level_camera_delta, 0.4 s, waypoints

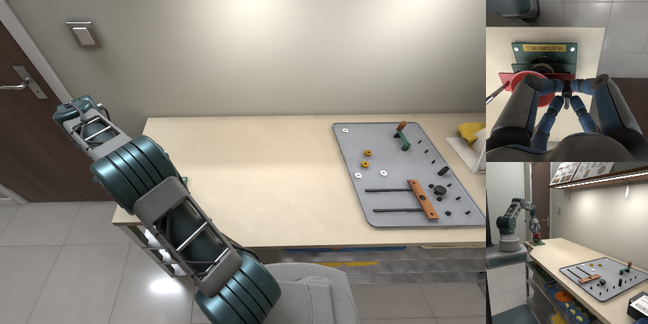R -356 604 431, 3 100 7, -73 -3 69, 24, tips 0 -21 157, 22 0 157, 0 21 157, -21 0 157. Base. Head -3 52. Camera 734, 0 78 62, 100 0 0

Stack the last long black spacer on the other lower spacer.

R509428501500501500504t500499500i502500500m500501500r498500500 B500500500 E500500
